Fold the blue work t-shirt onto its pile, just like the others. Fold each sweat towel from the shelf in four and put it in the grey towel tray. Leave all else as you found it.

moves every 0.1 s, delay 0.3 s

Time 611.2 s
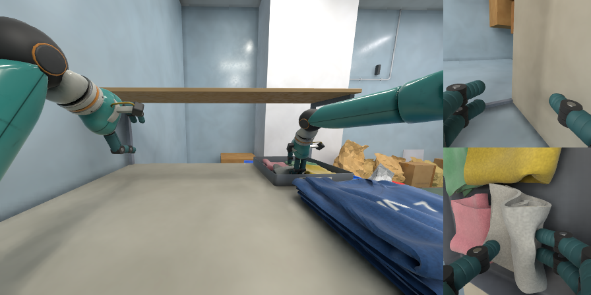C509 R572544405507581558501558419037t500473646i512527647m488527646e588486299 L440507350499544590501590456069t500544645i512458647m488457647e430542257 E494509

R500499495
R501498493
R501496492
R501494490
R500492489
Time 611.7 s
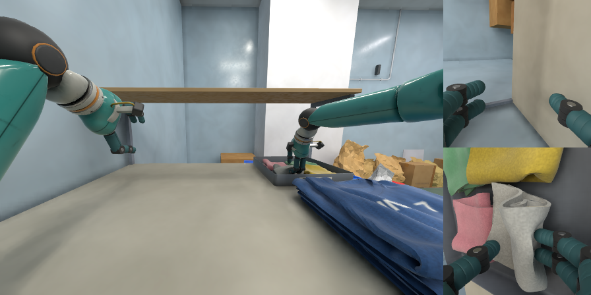C509 R572543404507581559501559419036t500473646i512527647m488526646e590486298 L440507350499544590501590456069t500544645i512458647m488457647e430542257 E494509

R500490488
R500487489
R500485490
R500482492
R500479494
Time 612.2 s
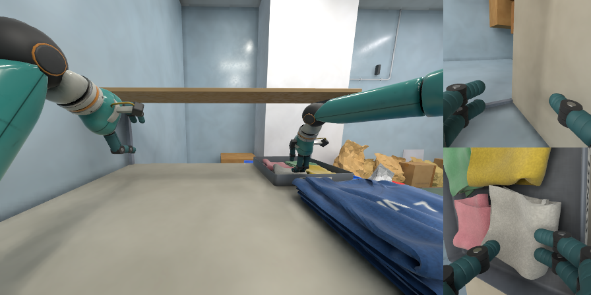C509 R573538398507581559501559419036t500473646i512526647m488526646e598483295 L440507350499544590501590456069t500544645i512458647m488457647e430542257 E494509

R499477495
R500477497
R500477499
R500477501
R500478502
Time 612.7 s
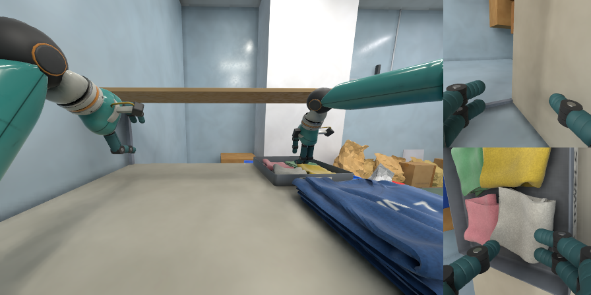C509 R573528395507581559501559419036t500473646i512526647m488526646e602478293 L440507350499544590501590456069t500544645i512458647m488457647e430542257 E494509

R500482502
R500487502
R500493501
hold
hold
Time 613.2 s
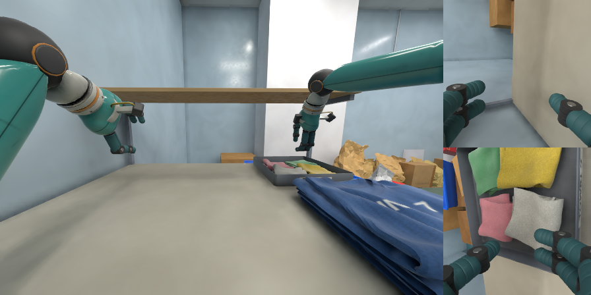C509 R573517395507581558501559419036t500473646i512526647m488526646e601473293 L440507350499544590501590456069t500544645i512458647m488457647e430542257 E494509

hold
R501499499500502502500t500492500i500508500m500509500
R501498497499504504500t500483500i500517500m500517500
R502496496499506505500t500476500i500524500m500524500
R502495495499508505500t500475500i500525500m500525500
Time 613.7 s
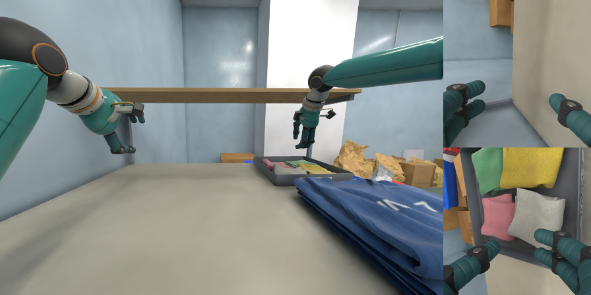C509 R573516395507581558500559419039t500471646i512528647m488527646e601473293 L440507350499544590501590456069t500544645i512458647m488457647e430542257 E494509

R503494494498510506500
R504493493498512508500
R505493493498513509500
R505494492497513509500e503493498
R504493493497513509500
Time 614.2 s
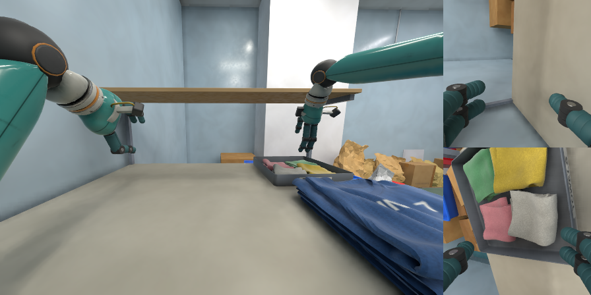C509 R574513392507583555480555419098t500442646i512557647m488557647e603472293 L440507350499544590501590456069t500544645i512458647m488457647e430542257 E494509

R504493493498513509500
R505493493498513509500
R506494493497514510500
R505494493498514510500
R505495493498513509500
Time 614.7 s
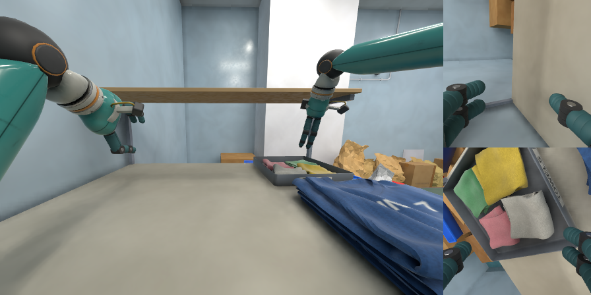C509 R577509388505587549449545427100t500441646i512558647m488558647e605469291 L440506350499544590501590456069t500544645i512458647m488457647e430542257 E494509

R505495494497513508500
R505495494497514508500
R505495494497514508500
R506495495497514507500
R505495495497515507500
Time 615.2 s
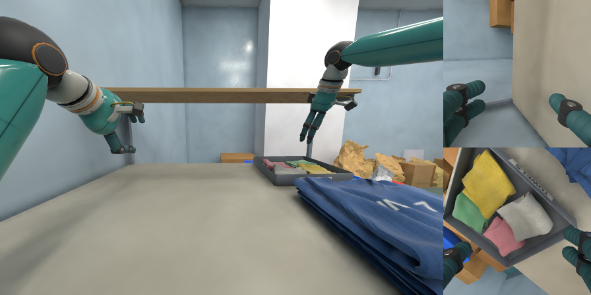C509 R579506385503589545427532440100t500441646i512558647m488558647e606468290 L440507350499544590501590456069t500544645i512458647m488457647e430542257 E494509

R504496494497515507500
R505496495497515506500
R506496495497515506500
R505496495497514507500
R506497495497514507500
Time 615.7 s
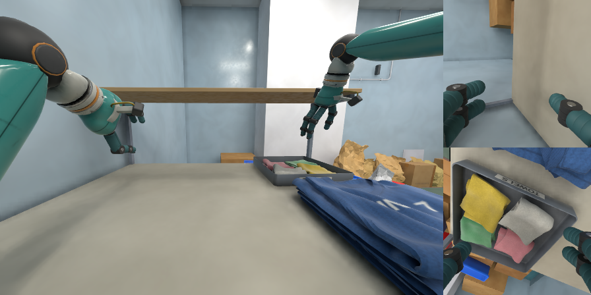C509 R583504381503592539410519461100t500441646i512558647m488558647e606467290 L440506350499544590501590456069t500544645i512458647m488457647e430542257 E494509

R506498496497514507500
R505498496497513506500
R504498497497511505500
R504498497498509504500
R503499498498508504500
